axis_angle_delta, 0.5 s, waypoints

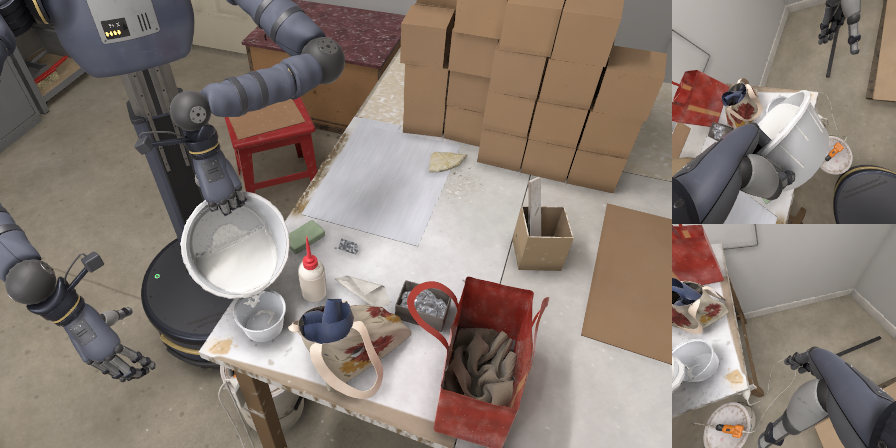R 658 -162 138, -32 43 -84, 94 10 -31, 96, tips 15 -12 123, 21 106 124, 4 106 125, -13 107 122, -28 104 102. L 459 56 222, -38 0 -93, -92 -9 37, 0, tips 15 -35 124, 20 -48 125, 4 -50 124, -12 -53 122, -28 -69 109. Camera 1335 23 1023, -65 22 -73, 37 93 -5

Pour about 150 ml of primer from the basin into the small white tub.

right position: -0.1 0.0 0.1
left position: 0.7 0.0 0.8; rotation: -0.13 0.99 0.02 1.6; thumb: 0.3 -3.7 -1.9; index: -0.2 2.5 -1.5; middle: 0.0 0.2 -0.1; ring: 0.0 0.4 -0.2; little: 0.0 0.2 0.0
